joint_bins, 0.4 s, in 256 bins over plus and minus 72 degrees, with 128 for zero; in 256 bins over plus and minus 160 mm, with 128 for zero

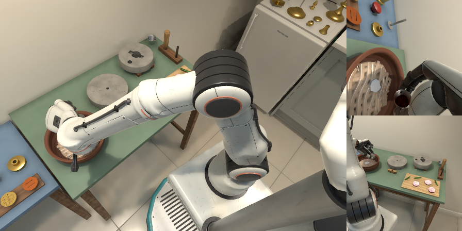R joints -54 22 114 -92 44 52, 537 376 102, 41 -46 -79, 74 67 -1, 36, tips 21 35 176, 34 91 178, 9 93 178, -14 59 84, -31 58 76. Torso joints 525. Base. Camera 8 381 886, 39 -37 -84, -55 -83 11

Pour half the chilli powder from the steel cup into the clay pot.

120 135 125 115 149 124 40 128 128 128 128 128 128 128 128 128 128 128 128 128 128 128 128 128 128 128
